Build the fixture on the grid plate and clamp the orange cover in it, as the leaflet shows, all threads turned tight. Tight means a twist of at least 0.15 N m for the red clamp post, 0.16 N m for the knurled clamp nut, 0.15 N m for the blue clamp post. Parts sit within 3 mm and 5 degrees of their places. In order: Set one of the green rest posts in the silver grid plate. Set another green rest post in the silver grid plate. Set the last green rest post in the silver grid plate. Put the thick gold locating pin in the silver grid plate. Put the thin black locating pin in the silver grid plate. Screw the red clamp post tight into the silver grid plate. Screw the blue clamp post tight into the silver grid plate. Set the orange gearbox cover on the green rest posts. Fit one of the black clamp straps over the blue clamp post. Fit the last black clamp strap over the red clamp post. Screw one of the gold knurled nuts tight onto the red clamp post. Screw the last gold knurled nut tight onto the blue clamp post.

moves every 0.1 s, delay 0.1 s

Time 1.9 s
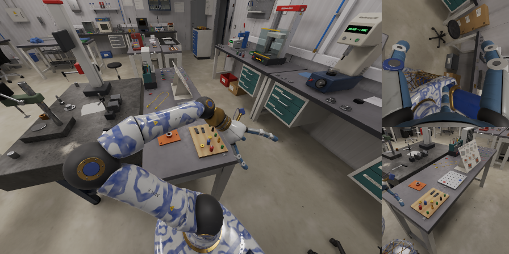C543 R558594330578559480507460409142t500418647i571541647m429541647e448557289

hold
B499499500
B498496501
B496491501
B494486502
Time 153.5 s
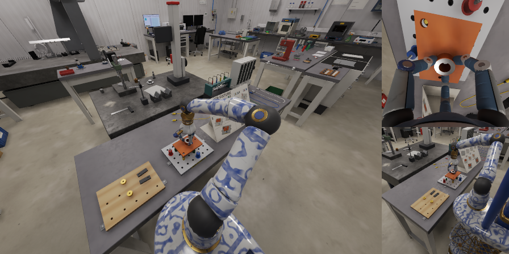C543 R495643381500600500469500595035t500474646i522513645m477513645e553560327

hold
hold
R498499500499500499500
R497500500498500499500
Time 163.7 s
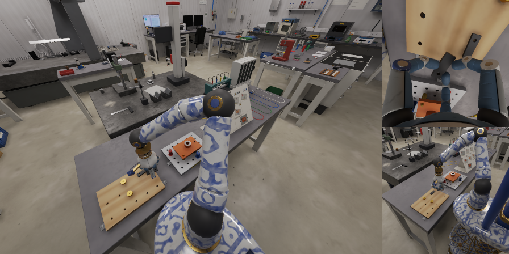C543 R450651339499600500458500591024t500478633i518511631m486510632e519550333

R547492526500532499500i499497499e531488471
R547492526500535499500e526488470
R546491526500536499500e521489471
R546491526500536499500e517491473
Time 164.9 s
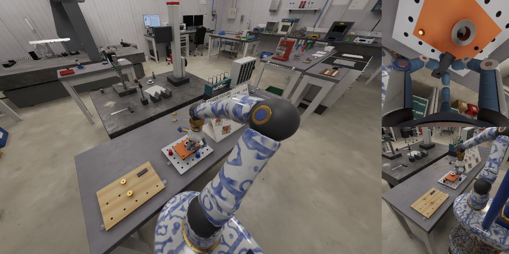C543 R506643369499600500573501569024t500478633i518511631m486509632e544543308

R503508502501501499500
hold
R499500500
hold
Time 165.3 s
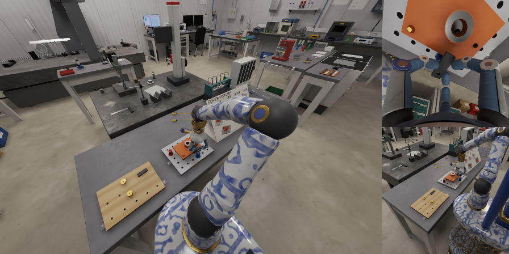C543 R509647370500600500575500566024t500478633i518511632m486509632e545544310

R500500500502499501500
R500500499506497502500
R500501499508496502500e502495485
R499501499509496502500
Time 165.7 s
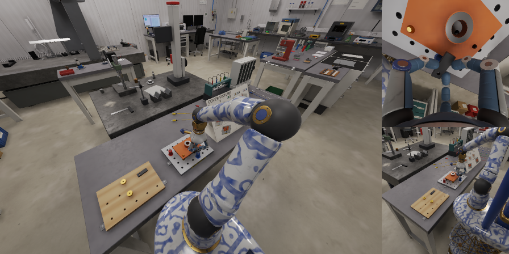C543 R509647370499600504574498568024t500478633i518511632m486509632e545543307

R499501499508497502500
hold
R500501500
R500504501
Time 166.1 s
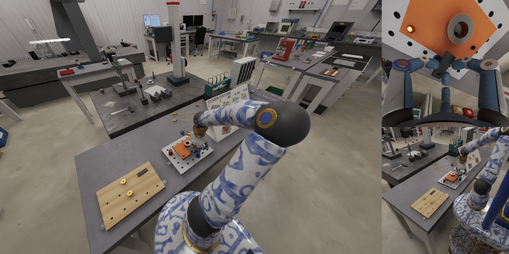C543 R509648371496599514571493570024t500478633i518511632m486509632e545541303

R500507500
R500509499
R500508500
R500507500i502497500m503493497
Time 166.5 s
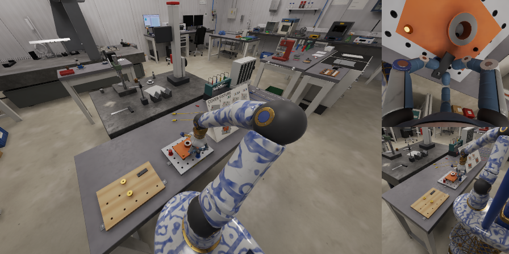C543 R508651370496599514571493570024t500478633i518511632m486510631e545542304

R500506500
R500504500
R500502500
hold
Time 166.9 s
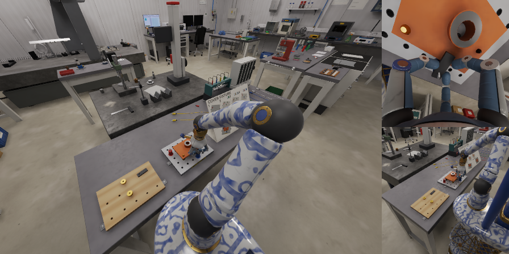C543 R508653371496599514571493570024t500478633i519511632m486510632e545542306

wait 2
R500500500t500504498i500499500m501496498
Rt500500501i499500500m500499500
Rt500499500i501501500m499500500
Rt500498500i502501500m498501500
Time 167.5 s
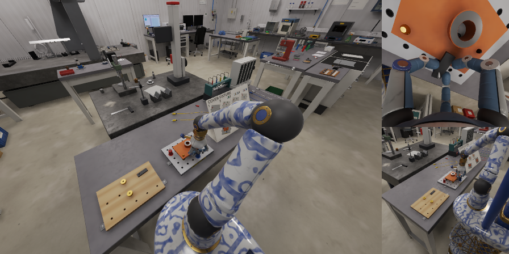C543 R508653371496599514571493570025t500478633i519511632m486510632e545542306

Rt500498499i503501500m498501500
Rt500497499i503501500m497502500
Rt500492500i508504502m489506501
Rt500493500i506504500m489505500
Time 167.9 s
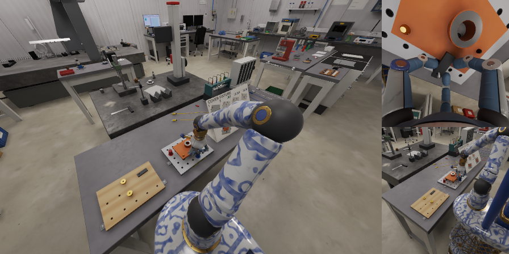C543 R509653371496599514571493570030t500475633i522512632m484511632e545542306

Ri504503500
Rt500499500m496501500
R500495500e503500497
R500485500e503498491
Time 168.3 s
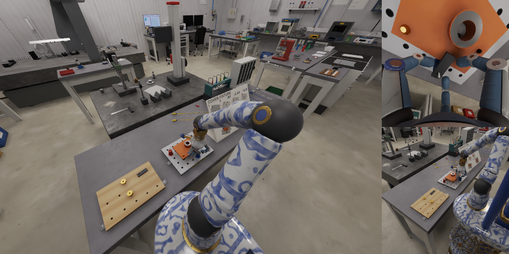C543 R509653371496599514571493570046t500469633i527516632m474516632e545542306

R492476497500499500500
R480472492500498500500
R466477487499494500500
R455488483499488500500e488496503
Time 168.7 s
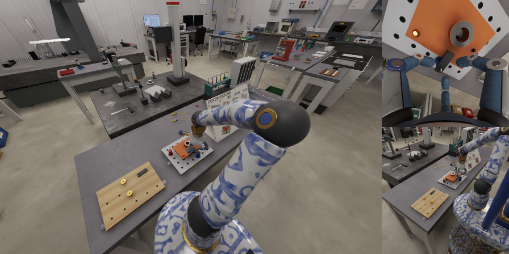C543 R506646370496599514570493571046t500469633i527516632m474516632e543540301

R449497482498480499500
R448500481497472499500
R448500480497465499500
R448500481497461499500e495513536
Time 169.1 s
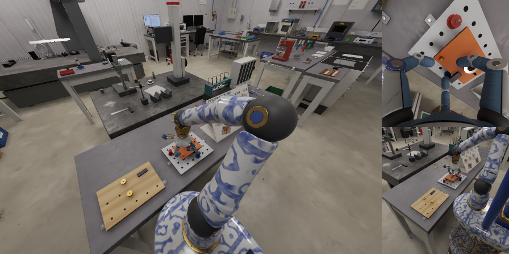C543 R485642362495599510548493587046t500469633i527516632m474516632e538539305

R448500481497459498500e490516541
R447500481497458497500e482517543
R447500481498459497500e475517541
R448500480499460497500e468517538
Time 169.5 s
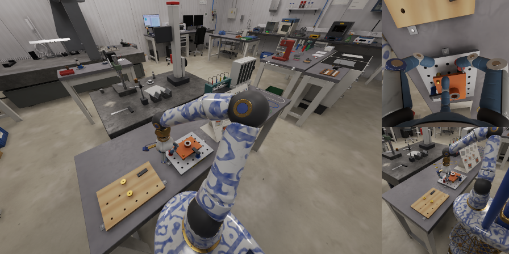C543 R463642353495600503492497600046t500469633i527516632m474516632e533544321

R448500480499464498500e463517533
R447500480500470498500e457516528
R453510483500477499500
R464526486500485499500
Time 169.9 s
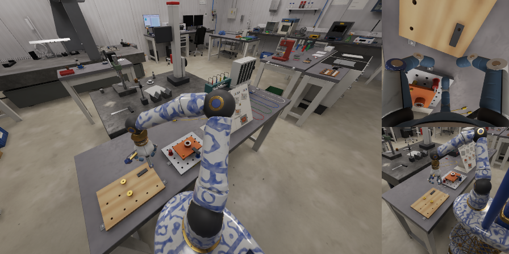C543 R441642345499600500444500583046t500469633i527516632m474516632e517551335

R478535491500492500500
R491533496
R499523499e494510509
R501511500500500501500
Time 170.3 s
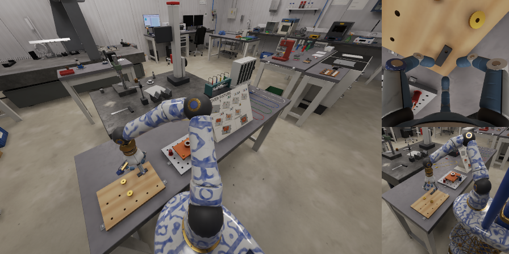C543 R430654341501600500432501573046t500469633i527516632m474516632e504558342

hold
hold
hold
R501506500
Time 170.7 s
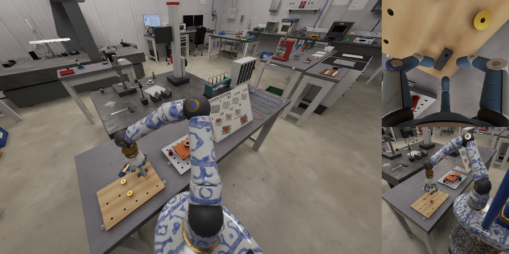C543 R430657341500600500432500573046t500469633i527516632m474516632e504560343

R501512500
R501514500
R501513500
R500509500
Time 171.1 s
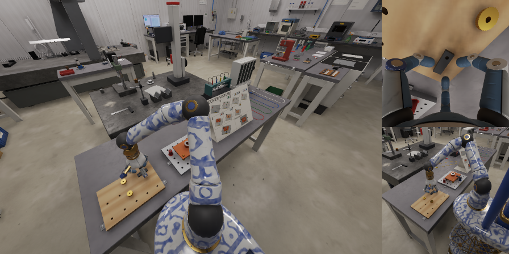C543 R430661341500600500432500573046t500469633i527516632m474516632e503561344

R500506500
R500503500
hold
Rm499500501
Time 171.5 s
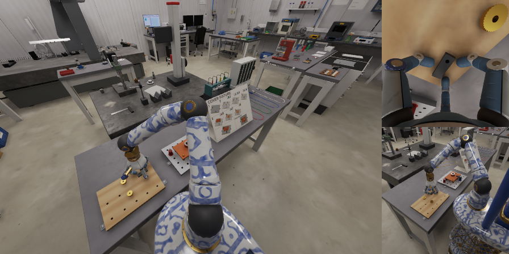C543 R430664342500600500432500573046t500469633i527516632m474516632e502562345

hold
Rt500501500i498499501m501499501
Rt500503500i496498501m503498501
hold
Rt500504500i501500500m504498500
Rt500505500i501500500m504498500
Rt500505500m504498500
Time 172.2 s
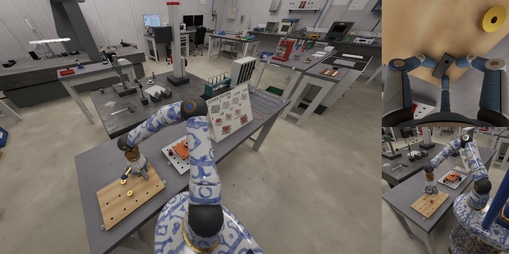C543 R430664342500600500432500573040t500473633i526515633m477514632e502562345

Rm504498500
Rt500503500m504498500
Rm504498500
Rt500502500m504497500
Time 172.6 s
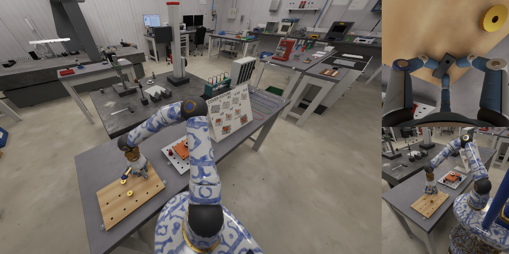C543 R430664341500600500432500573034t500477633i526516632m481511632e502562345

Rt500498500i499499500m500499500
Rt500500498i496497498m502498498
Rt500503498i493495497m504497497
Rt500504498i493495497m505496497
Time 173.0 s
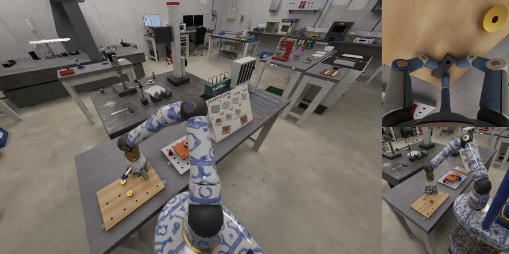C543 R430664341500600500432500573031t500477632i525514631m483510631e502562345

Ri496497499m504497498
Ri499499500m502497499
Ri500500501
R500497500
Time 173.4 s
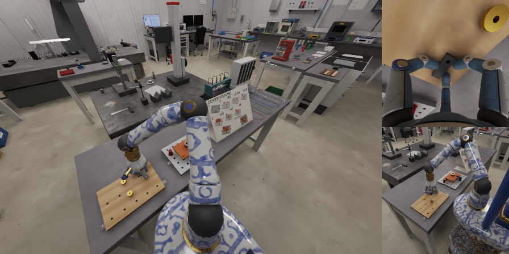C543 R430664341500600500432500573026t500478631i520512630m485510631e502562345

R500495500t500503499
R500493500t500504499i499498500m503495499
R500490500
R502484502e507495496
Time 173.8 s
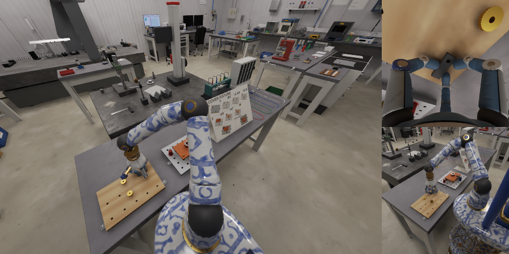C543 R430662341500600500432500573026t500478632i520512631m485510632e502561344

R505479505t500505498i498498499m503495497e512493495
R515477512t500506497m504494496e521492494
R525478521500501500500t500507497i497497499e530492493
R533482527m504493496e535494493
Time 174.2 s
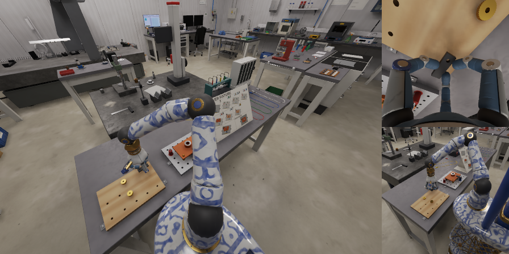C543 R435653345500600500432500573025t500478632i520512631m486510632e508558342

R535486530e535497493
R536488531t500506497i499497499e533498493
R537488532e532499493
R537488532501501500500e530500493
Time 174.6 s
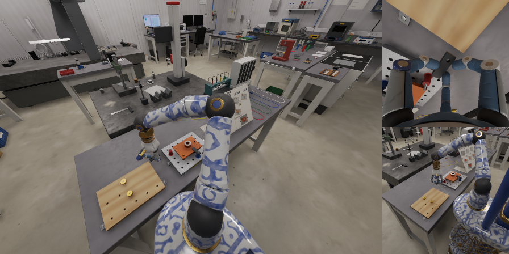C543 R450647357499600499433500574024t500478633i518512631m486510632e522556339

R537489532e528502493
R536491531e524504494
R533495529i500498499m503492495e520506496
R523505520e512507500
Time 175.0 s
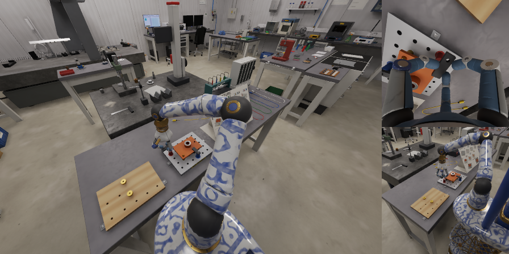C543 R465643370499600500433499574024t500478633i518511631m486510632e535557336

R513513511e505507504
R504511504
R501504501
Ri501498500m503492496
